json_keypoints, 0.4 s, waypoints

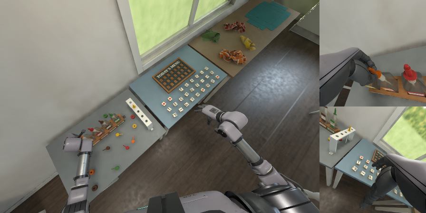R 350 -330 1092, 0 0 -100, 91 42 0, 96, tips 15 -12 123, 26 105 124, 5 106 125, -16 106 122, -40 102 103. L 405 549 971, 5 5 -100, -50 -87 -7, 5, tips 15 -37 124, 22 -62 126, 5 -53 125, -12 -43 56, -28 -40 51. Base. Camera 215 -11 1789, 35 -7 -93, -20 -98 0
{"right": {"points": [350.3, -330.0, 1211.6, 297.7, -354.5, 1091.6, 402.9, -305.6, 1091.6], "thumb": [15.0, -12.1, 123.1], "index": [25.9, 105.5, 124.4], "middle": [5.0, 106.3, 125.3], "ring": [-16.1, 106.2, 121.7], "little": [-39.7, 102.0, 103.2]}, "left": {"points": [398.9, 543.2, 1090.3, 398.6, 538.3, 969.7, 411.3, 560.4, 971.5], "thumb": [14.6, -37.1, 124.0], "index": [21.8, -61.8, 125.5], "middle": [5.0, -53.4, 124.5], "ring": [-11.8, -43.0, 56.0], "little": [-27.8, -40.2, 50.9]}, "base": [0.0, 0.0, 0.000]}

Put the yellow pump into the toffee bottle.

{"right": {"points": [350.0, -331.3, 1211.3, 298.0, -354.9, 1090.9, 402.9, -305.5, 1091.8], "thumb": [15.0, -12.0, 123.1], "index": [25.9, 105.4, 124.4], "ring": [-16.1, 106.2, 121.8]}, "left": {"points": [398.9, 543.3, 1125.3, 392.1, 527.1, 1003.8, 417.8, 571.5, 1007.3], "thumb": [14.6, -23.5, 124.0], "index": [23.0, -72.8, 125.5], "middle": [5.0, -70.6, 125.4], "ring": [-11.8, -42.0, 61.1], "little": [-27.8, -39.2, 54.9]}, "base": [0.2, -0.5, 0.000]}
